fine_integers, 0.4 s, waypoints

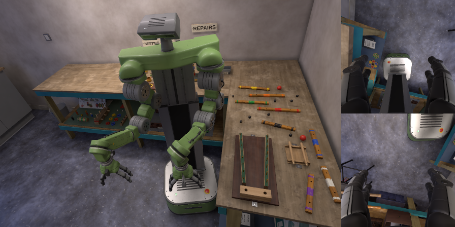R 387 -362 57, 0 0 -100, 0 100 0, 126, tips 18 -74 147, 18 74 147, -18 74 147, -18 -74 147. L 459 -2 57, 0 0 -100, 0 -100 0, 126, tips 18 74 147, 18 -74 147, -18 -74 147, -18 74 147. Base. Camera 1013 56 955, -78 -8 -62, 2 99 -15
38688,-36180,5690,2,-31402,-17,12610,1843,-7383,14668,1842,7364,14674,-1842,7364,14674,-1842,-7364,14674,45915,-178,5667,-31398,3,31,12610,1842,7401,14657,1842,-7408,14653,-1842,-7408,14653,-1842,7408,14653,0,0,0

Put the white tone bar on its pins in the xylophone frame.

38645,-36125,5658,3,-31410,2,12610,1843,-7381,14669,1842,7362,14674,-1842,7362,14675,-1842,-7362,14675,48006,4784,8667,-31180,-3729,35,10401,1842,6007,14681,1842,-5872,14694,-1842,-5872,14694,-1842,5871,14694,28,73,-9
